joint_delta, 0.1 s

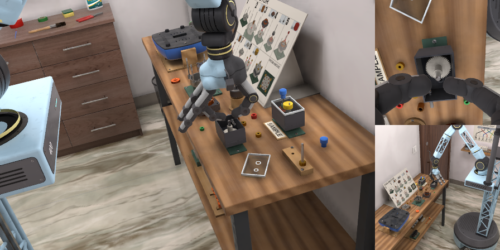R joints 10 38 28 123 -39 28 -121, 583 125 90, 1 -1 -100, -98 18 -1, 14, tips 0 -20 158, 30 124 158, 0 17 160, -30 124 158. Torso joints 565. Camera 345 -730 615, 12 85 -51, 96 -24 -16

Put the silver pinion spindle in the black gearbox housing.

R561499530471533546448501t500499500i500501500m500500500r500501500
